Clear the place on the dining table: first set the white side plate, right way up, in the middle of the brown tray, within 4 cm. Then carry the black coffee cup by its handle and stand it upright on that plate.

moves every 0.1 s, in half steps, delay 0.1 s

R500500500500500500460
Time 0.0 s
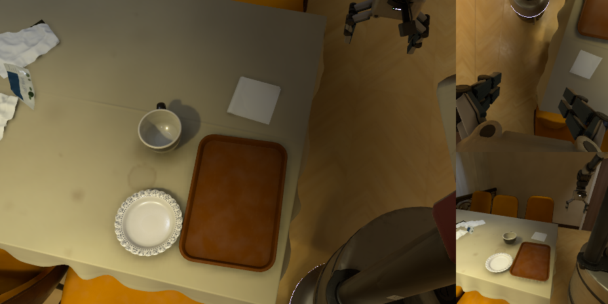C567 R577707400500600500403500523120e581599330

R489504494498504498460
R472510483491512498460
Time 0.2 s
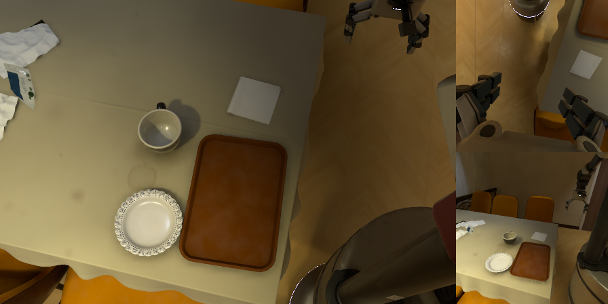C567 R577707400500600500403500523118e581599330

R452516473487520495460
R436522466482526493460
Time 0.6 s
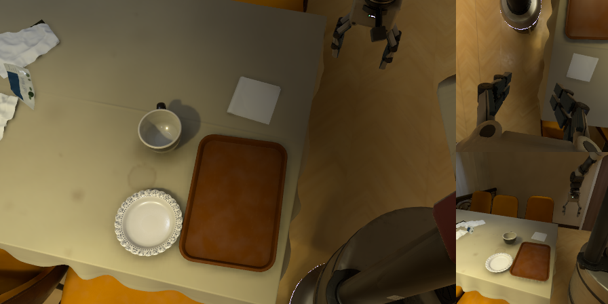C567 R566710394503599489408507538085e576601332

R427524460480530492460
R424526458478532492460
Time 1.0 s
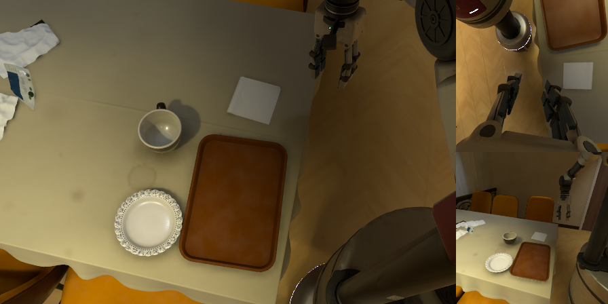C567 R550715385505596473420520556048e567607336

R427524460480530494500
R427524460480530494500
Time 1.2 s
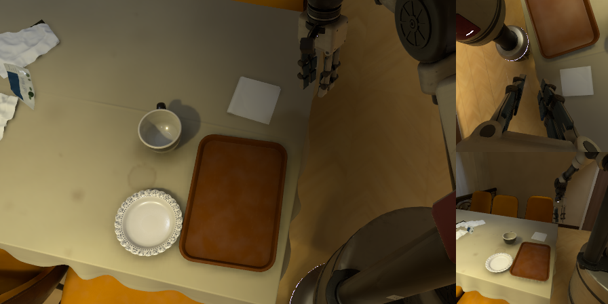C567 R542718381504594465427527563030e563611338

R425524460480532492500
R427526460478532492500
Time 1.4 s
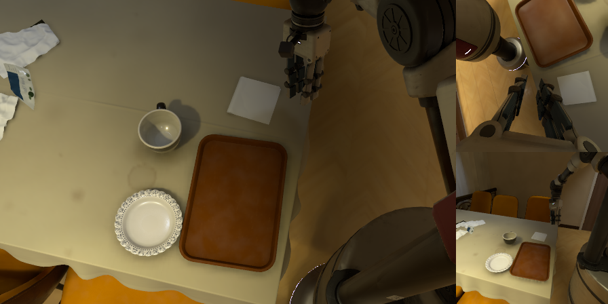C567 R534721377503591458435534568028e559615340

R427526460478530494500
R427526460480530494500
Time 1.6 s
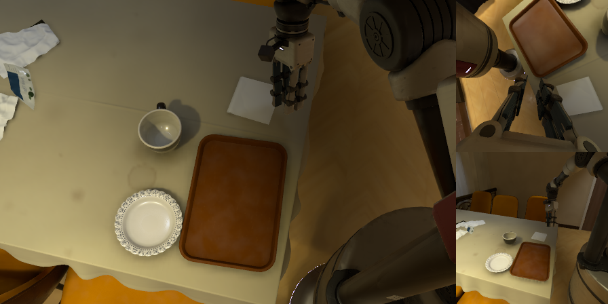C567 R526723372501587451445541572028e555620342

R427524460480532494500
R427526460478532492500
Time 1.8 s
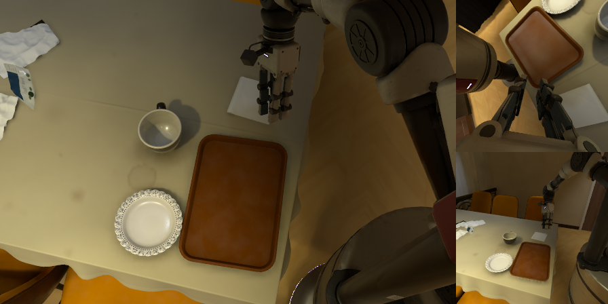C567 R518726368497583445454548575028e551625343

R427526460478532492500
R427528460480532494500
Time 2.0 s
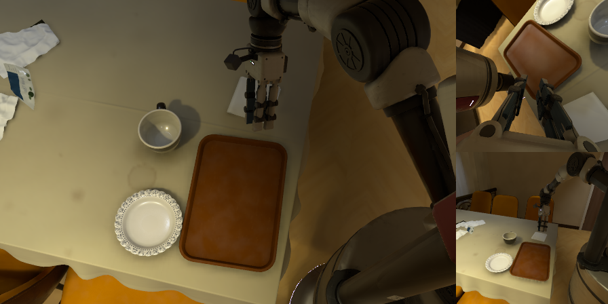C567 R511729364493579439465556575028e547629344

R427526462480532494500
R427528462480532494500
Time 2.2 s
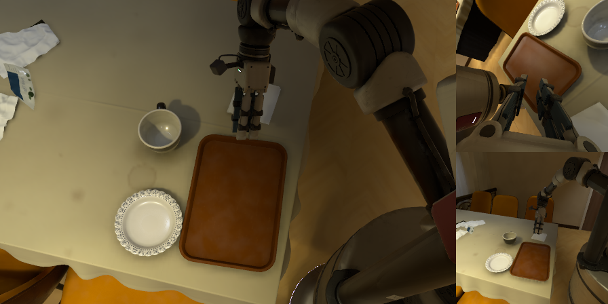C567 R503732360488574434475562575028e544634344

R425528462480532494500
R427530460480532494500
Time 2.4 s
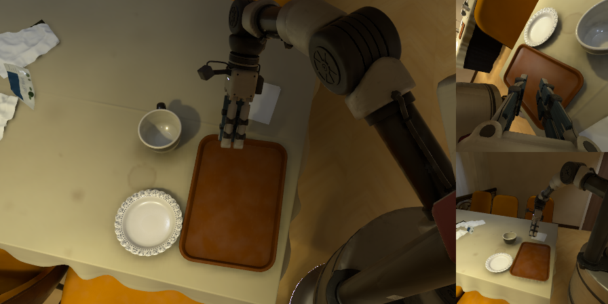C567 R495735356482570431485568572028e541639345

R427530460478532492500
R429532461480532492500
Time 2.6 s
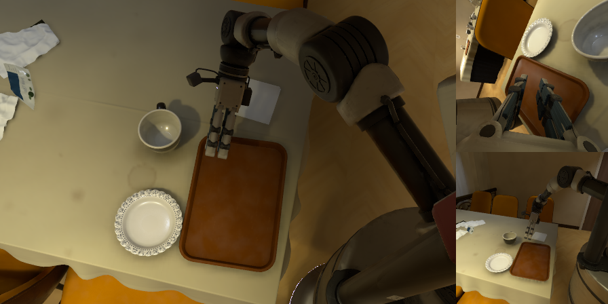C567 R487738351476565428495573568028e538643344

R429534461480532494500
R431536461480532494500
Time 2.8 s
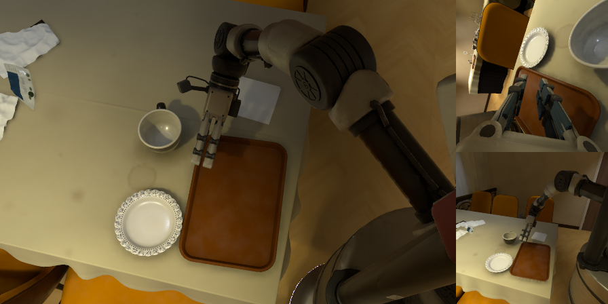C567 R479741347470560426505578562028e535648344

R435540462480532494500
R438544464480532494500
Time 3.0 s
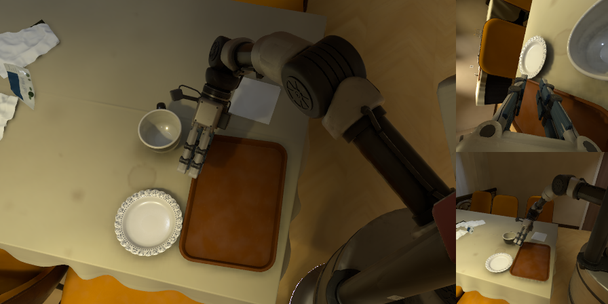C567 R472745343463555426514583554028e533652343

R448546464482528493500
R461546469489522494500
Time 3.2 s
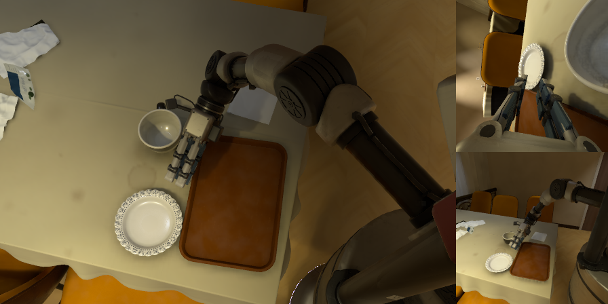C567 R465750339456551426522586546028e530657342

R477534478493514497500
R492516491
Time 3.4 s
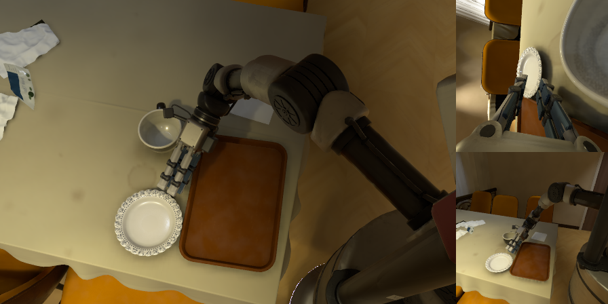C567 R462754335452549427527587541028e528661340

hold
hold
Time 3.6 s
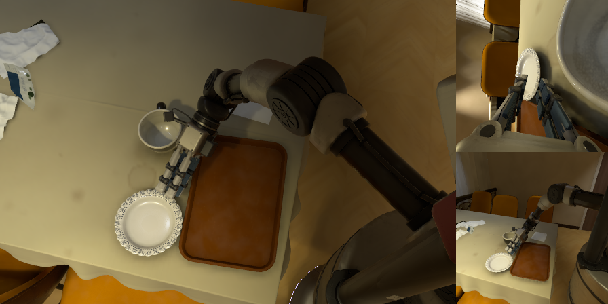C567 R461755335451548427527588540028e528663340

R500502498
R494506491
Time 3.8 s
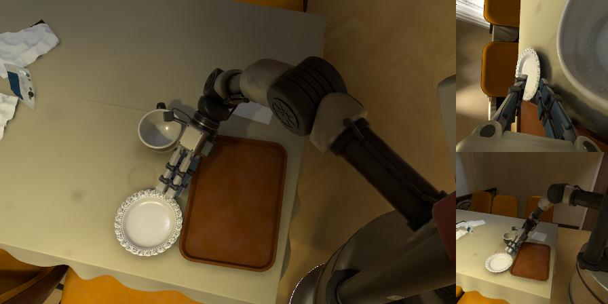C567 R461755335451549428527587540028e528662340

R486512482
R486512480
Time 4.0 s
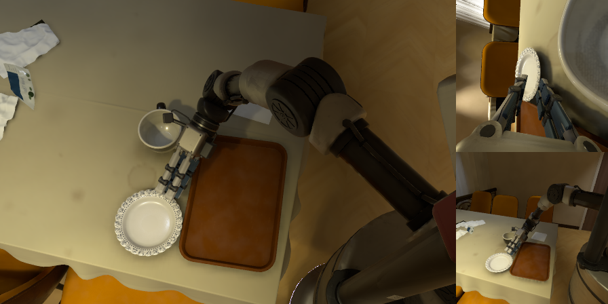C567 R460756334451549428527587540028e527663340

R489510484
R492506489
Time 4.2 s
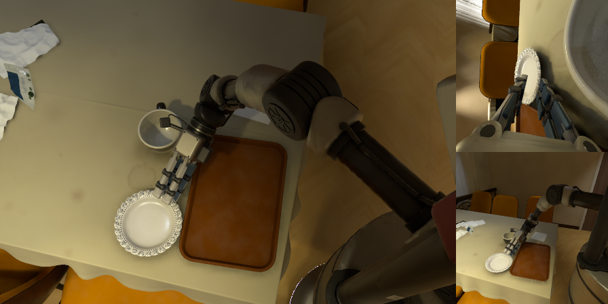C567 R459757332451549428527587540028e526663339

R495506493500500500472
hold
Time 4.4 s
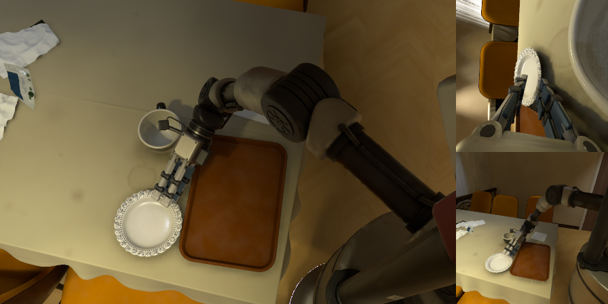C567 R458758331451549428527587540028e525664338

R498502498
hold
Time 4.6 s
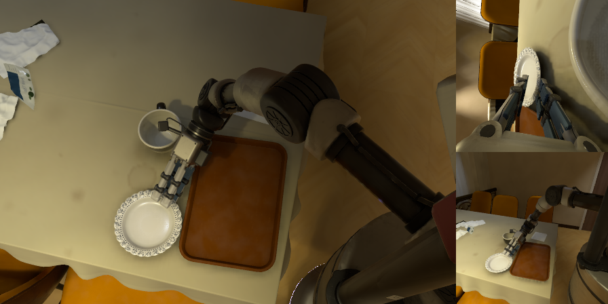C567 R458758330451549428527587540021e525664338

hold
hold
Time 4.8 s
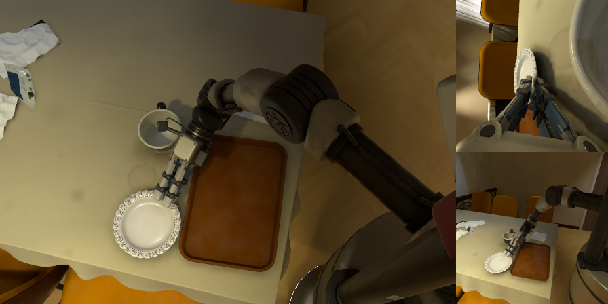C567 R458758330451549428527587540005e525664338

hold
hold
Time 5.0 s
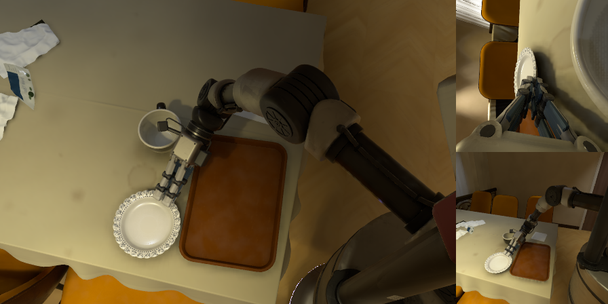C567 R458758330451548427527588540005e525665338

R502500500
R502492500500500500500
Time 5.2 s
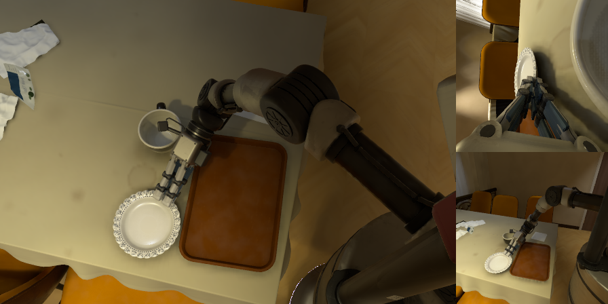C567 R458758330451548427527588540005e525665338

R500484500498500500500
R500472502496500503500
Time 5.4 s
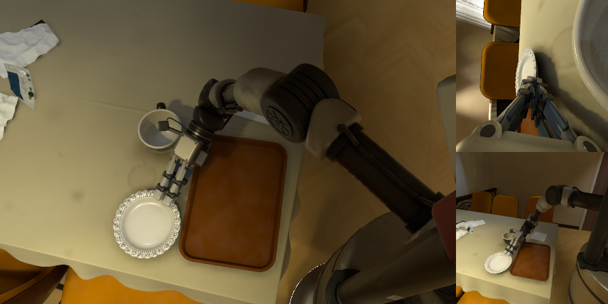C567 R458757330450547427526588539004e525664338

R500462500493500505500
R500462500493500505500
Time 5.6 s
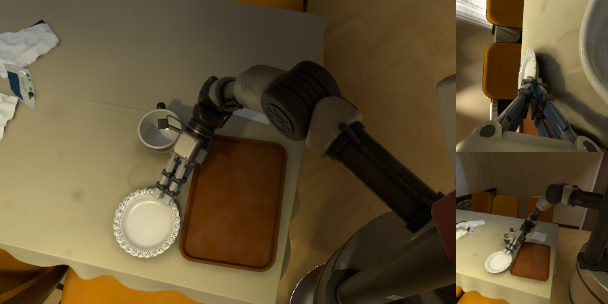C567 R458754330450546427526589538004e525662338

R500468500495500503500
R500480500
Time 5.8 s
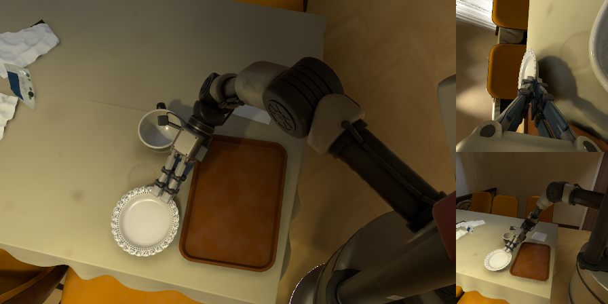C567 R458750330449544426524590536004e526660338

hold
hold
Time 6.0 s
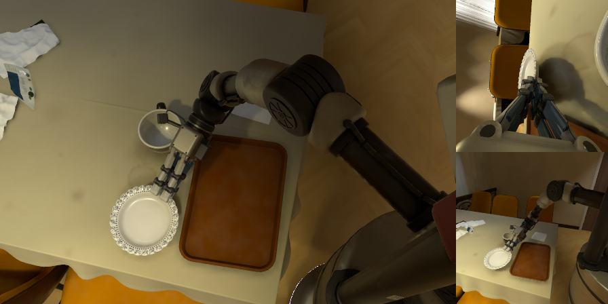C567 R458749330449543426524590536004e526659338

hold
R515494505498498500500
R533490512498496500500
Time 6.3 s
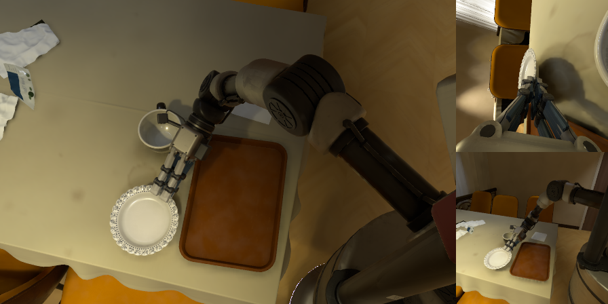C567 R458749330449543426524590536004e526659338

R555490520498494502500
R570492523498492502500
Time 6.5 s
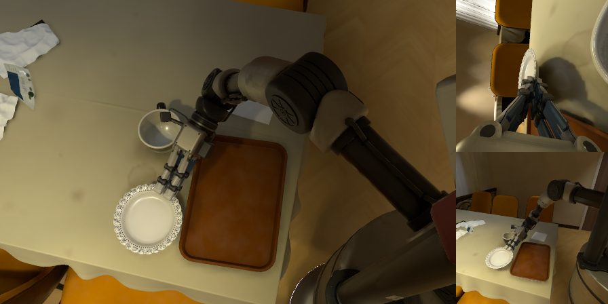C567 R461748331450543425524590536004e527658340

R585496528498492500500
R592498533498492500500
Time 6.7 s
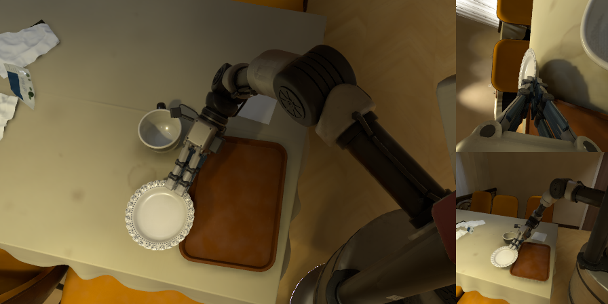C567 R468747334452542423522591536004e531656342

R596502532500492500500
R596504532500490500500
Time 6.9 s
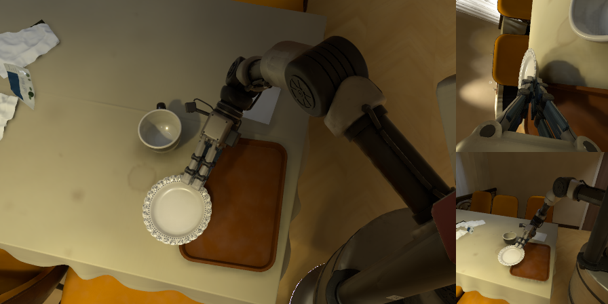C567 R478747337454542422521591536004e536655345

R596508530500490500500
R592516531498490500500
